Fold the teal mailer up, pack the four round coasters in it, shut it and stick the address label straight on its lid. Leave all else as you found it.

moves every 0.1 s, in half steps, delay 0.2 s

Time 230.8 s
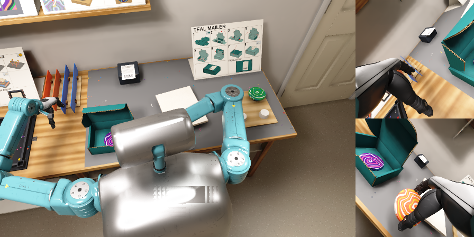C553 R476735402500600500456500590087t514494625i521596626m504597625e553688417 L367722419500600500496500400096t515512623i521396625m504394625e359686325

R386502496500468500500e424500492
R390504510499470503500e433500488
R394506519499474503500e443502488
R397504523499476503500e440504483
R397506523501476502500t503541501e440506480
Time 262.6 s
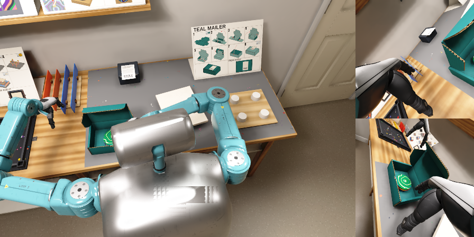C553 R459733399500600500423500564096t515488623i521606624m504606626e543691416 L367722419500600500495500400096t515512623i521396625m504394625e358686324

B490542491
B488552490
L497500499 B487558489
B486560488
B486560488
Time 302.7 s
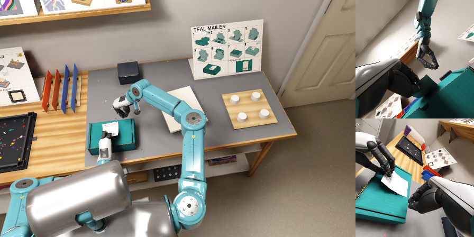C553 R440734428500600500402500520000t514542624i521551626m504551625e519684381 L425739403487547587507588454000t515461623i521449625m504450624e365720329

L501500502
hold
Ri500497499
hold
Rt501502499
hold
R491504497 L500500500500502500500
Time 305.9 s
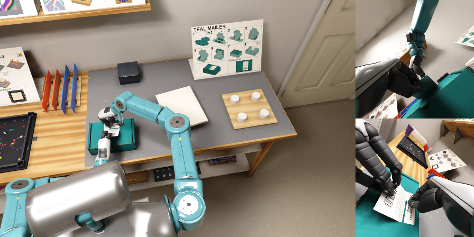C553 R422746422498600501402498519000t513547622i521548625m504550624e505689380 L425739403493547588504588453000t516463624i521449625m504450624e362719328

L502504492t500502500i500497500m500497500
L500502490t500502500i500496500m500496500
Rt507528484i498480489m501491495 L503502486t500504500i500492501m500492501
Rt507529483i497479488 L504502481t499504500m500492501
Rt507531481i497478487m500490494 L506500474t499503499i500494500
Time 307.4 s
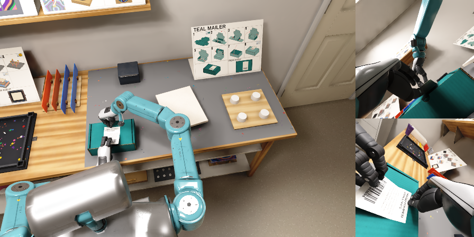C553 R422746422499600501402499519000t513549621i521544623m505550624e505689380 L427740394493547588504588453017t515471624i521439625m504439625e361721326

Rt504516492i499490495m499494498 L498504511
Rt502508495i500495498m499497499 L497504517t500496500i500505500m500504500
Rt502501499i502500501m499500501 L497502517t500497500i500505500m500504500
Rt502495501i504504502m500503502 L496502512t500497500i500505500m500504500
Rt500496501i502505502m499503503 L499502506t500497500i500505500m500504500
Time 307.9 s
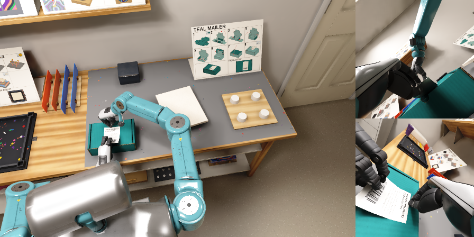C553 R422746422499600501402499519000t512547621i522544623m503550623e505689380 L426741396493547588504588453006t515466624i522445626m504445625e362721326

R503512501t500496500m499504503 Lt500497501i500504500m500504501
R503500501i502505502 Lt500497501
R507486500i502505502 Lt500496500m500502500
R513474501t499497500m499504502 Lt500494500
R530472498 Lt500495499i499504499m500502499
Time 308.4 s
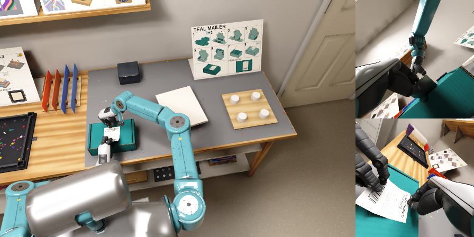C553 R423744422500600500402500519000t512545621i524548625m502553626e506689381 L426741397493547588504588453000t515463625i522448626m504448626e362721326

R557484497t500500499i501500500m500499500 Lt501492497i499507497m500504498
R575496499t501505499i499496499m501497499e573490500 Lt501489495i499510496m500506497
R578502500t502507499i498495498m501496498e571492497 Li499508497
R558510499m501497498 Lm500504498
R530520498t501498502i500502501m501500500
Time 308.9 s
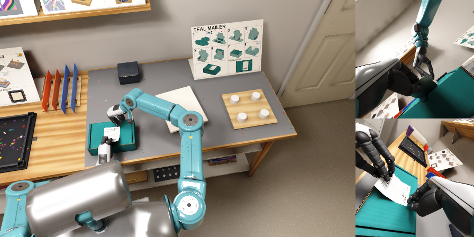C553 R439741421500600500402500519000t512546621i523546624m503552626e521686381 L426741397493547588504588453000t515461624i521450625m504450625e362721326

R509526499t501498501m501500500 Lm500503499
R500524500i500503501
R500520500m500499499
Rt501499500
hold
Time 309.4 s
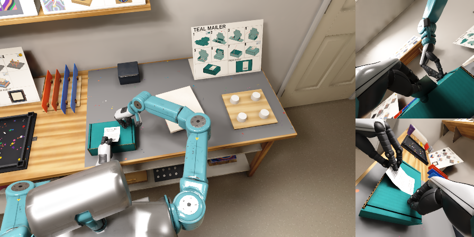C553 R441746421499600500402499519000t512544622i523548625m503552625e524688380 L426741397493547588504588453000t515461624i521450625m504450625e362721326

hold
L497490507
L497478514
L495472521
L494470523
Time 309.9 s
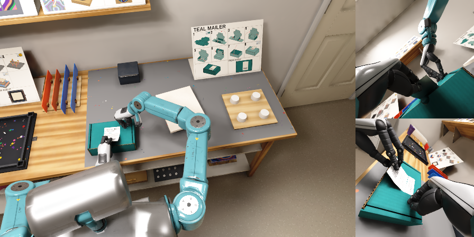C553 R441746421499600500402499519000t512544621i523548625m503552625e524688380 L426738398493547588504588453000t515461624i521450625m504450625e361720326

L494472523e496478512
L497474524e499478513
L499478520
L497480514
L498484511
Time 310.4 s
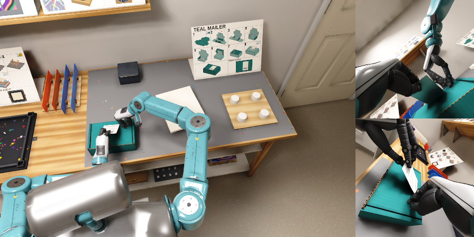C553 R440746421499600500402499519000t512544621i523548625m503552625e524688380 L425731404493547588504588453000t515461624i521450625m504450625e361715329

L500486510
Rm500499500 L500486510
L498484511
L498482511
L498484511
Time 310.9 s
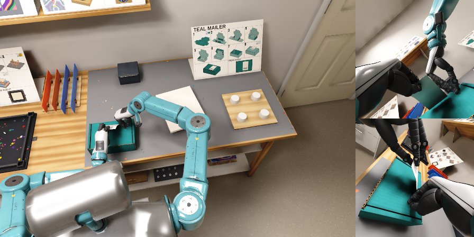C553 R440746421499600500402499519000t512544621i523548625m503552625e524688380 L424727407493547588504588453000t515461624i521450625m504450625e360713330

L500484510
L498482511e500484507
hold
L499496503
hold
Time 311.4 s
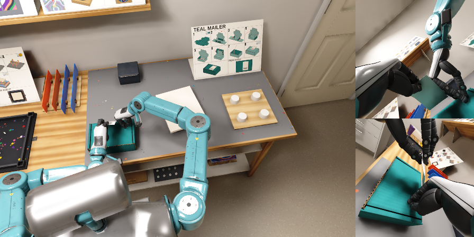C553 R440746421499600500402499519000t512544621i523548625m503552625e524688380 L424723409493547588504588453000t515461624i521450625m504450625e360710331

hold
Lt500490497m501503498
R506504501 L500502500
R511494502 L501508497
R518478509t502500501m501499500 L501512494
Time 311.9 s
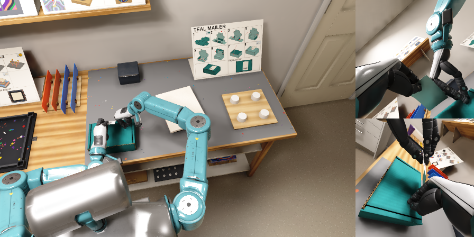C553 R441746421500600500402500519000t512544621i523548625m503552625e524688380 L424723408493547588504588453000t515461624i521450625m505450625e360710331

R520462518 L501512494
R521456527 L501510494
R520456530t501500500m500498499 L501512494
R516466523 L501510494
R508482512
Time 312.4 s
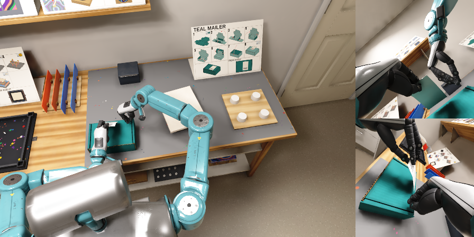C553 R446736427500600500402500519000t512544622i523548625m504553626e526685380 L424726407493547588504588453000t515461624i521450625m505450625e360712330

hold
hold
hold
L500512500
L502522499
L503528493
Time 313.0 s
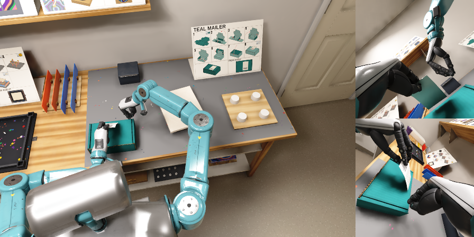C553 R447735428500600500402500519000t512544622i523548625m504553625e526685380 L424727407493547588504588453000t515461624i521450625m505450625e360713330

R497502499 L503526491e503510498
R489502498e489492502 L502526489
R479502498 L500524490
R474502498 L500524490
R473504497 L502522492
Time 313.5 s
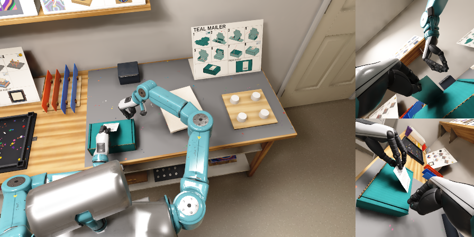C553 R445735428500600500402500519000t512544622i523548625m504553625e524684380 L425733405493547588504588453000t515461624i521450625m505450625e361716328

R473504497 L503520491
R473502497 L502520489
R484502499
hold
R500500500
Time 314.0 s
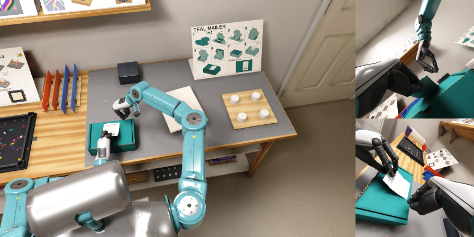C553 R438736427500600500402500519000t512544622i523548625m504553625e519684381 L425739402493547588504588453000t515461624i521450625m505450625e362719327

hold
hold
R475510493 L501502502500498500500
R450522484 L503502505500494500500
R435528479 L505500507500494500500
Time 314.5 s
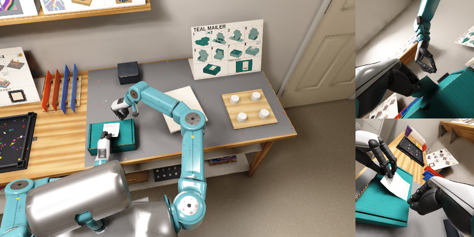C553 R435737426500600500402500519000t512544622i523548625m504553625e517684381 L425739402492547588504588453000t515461624i521450625m505450625e362719327

R438528480 L503500505500494500500
R453526484 L502500503
R469526487
R484524494e484506499
R495522496
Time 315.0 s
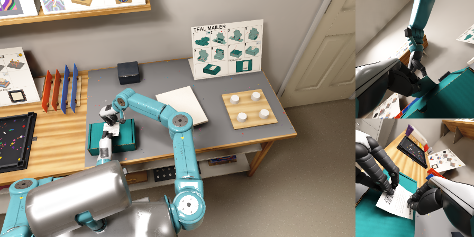C553 R423743422500600500402500519000t512544622i523548625m504553625e507688381 L426739403489547588506588453000t515461624i521450625m505450625e365721328

R499520498
R501522497
R503522498t501500500
Rm500500501
Rt502502499i500501500 Lt501489496m500502499
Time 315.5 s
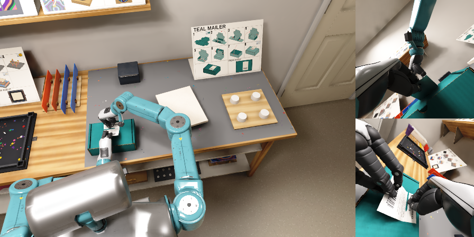C553 R422746421499600501402499519000t512543622i523547625m504551624e506689380 L426739403489547588506588454000t515461624i521450625m505450625e365720328

Rt502506498i499498499m500499500
Rt503508498i499497499m500498500
Lt501495499i500503499m500501500
Lt500501500i500501500m500501500
Li500499500m500499500
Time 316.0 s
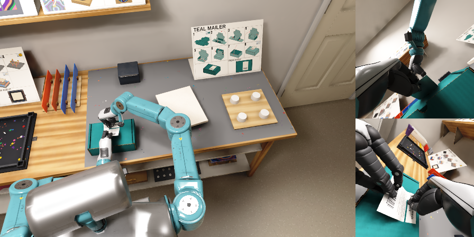C553 R422746421499600501402499519000t512544622i522547624m504550624e506689381 L426739403489547588506588454000t515462624i521450626m505450625e365720328

Ri499497498 Lt500502500i500498500m500498500
Rt504508498i498497498 Lt500502500i500496500m500497500
Lt500502500i500492502m500496500
Lt500507500i500486501m500491500
Lt501507499i500486501
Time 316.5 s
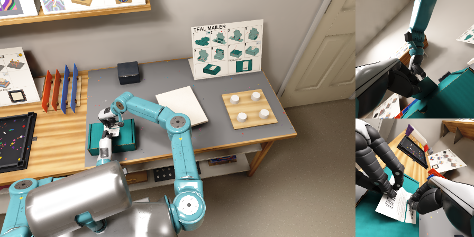C553 R422746421499600501402499519000t512545622i521548624m503550624e506689381 L426739403489547588506588454004t514466625i521449626m505446625e365720328

R504522499t504507498 Lt501506499i501489500m500494500
Lt501503499i500497499
Li500501499
hold
Lt501499500
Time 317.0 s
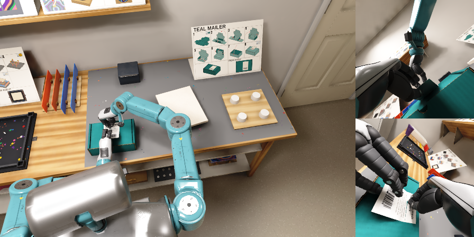C553 R422746421499600501402499519000t512545623i521548624m503551624e506689381 L426739403489547588506588454020t515474624i521438625m504439625e365720328

Lt501498500
hold
Lt500497500
hold
Lt500498500
Lt500498500
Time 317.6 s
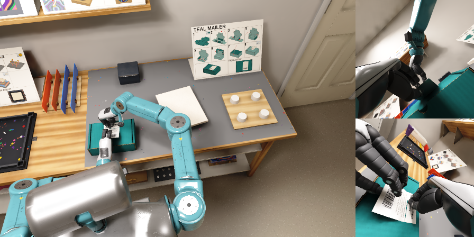C553 R422746421499600501402499519000t512545623i521548624m503551624e506689381 L426739403489547588506588454018t515471624i521438625m504439625e365720328

hold
L501502504
hold
L499502503t501500500
hold
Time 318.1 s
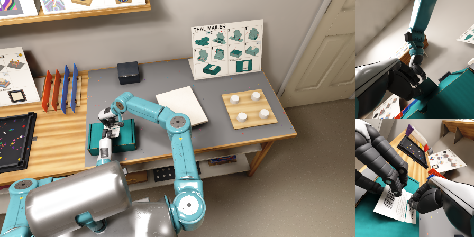C553 R422746421499600501402499519000t512545623i521548624m503551624e506689381 L426739403489547588506588454016t515469624i521438625m504439625e365720328

hold
L500504500
L501506494
L502506492t501501501
L502504492e499498503
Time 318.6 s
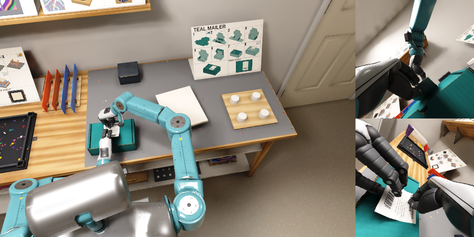C553 R422746421499600501402499519000t512545623i521548624m503551624e506689381 L426739403489547588506588454016t515470624i521438625m504439625e365721328

L501504487
L503502483
L504500481t500498499
L505500479
L504500485t499497498
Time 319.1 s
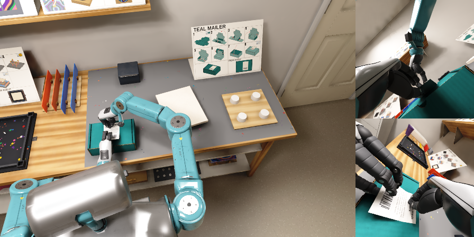C553 R422746421499600500402499519000t512545623i521548624m503550624e506689381 L426740401489547588506588454019t516472626i521438625m504439625e364721328

hold
hold
hold
hold
R505526504 L503500493
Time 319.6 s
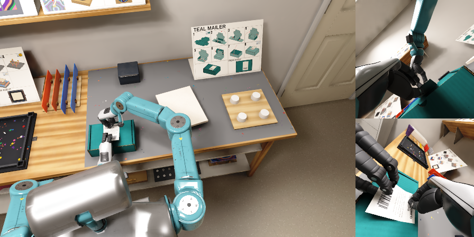C553 R422746421499600500402499519000t512545623i521548624m504550624e506689381 L426740399489547588506589454017t515471624i521438625m504439625e364722327

R505530507 L503502491
L503502486
L505502482
L506502477
L501504484t500499501
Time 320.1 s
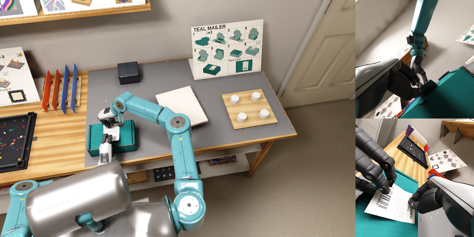C553 R422746421499600500402499519000t512545623i521548624m504550624e506689380 L427740396489547588506589454016t515469624i521438625m504439625e364722327

L501504494
L500502500
hold
hold
hold
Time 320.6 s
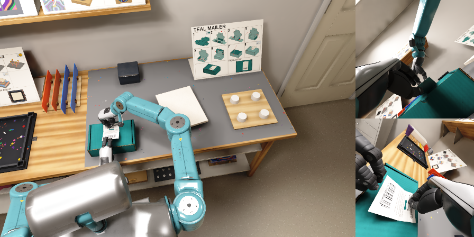C553 R421746421499600501402499519000t512545623i521548624m504550624e505689381 L428740393489547588506588454015t515468625i521438625m504439625e364723326

hold
hold
L497504507
hold
hold
